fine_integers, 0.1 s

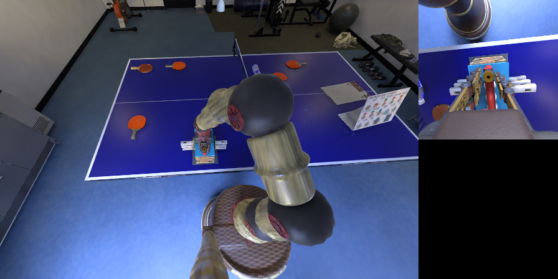R 430 200 233, 0 0 -100, 4 100 0, 33. Base. Head -3 60. Camera 42 191 1038, 49 -3 -87, -5 -100 0
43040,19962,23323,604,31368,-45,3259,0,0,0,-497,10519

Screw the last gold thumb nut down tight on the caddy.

43105,19979,23388,565,31402,-46,2136,-11,-9,1,-499,10521
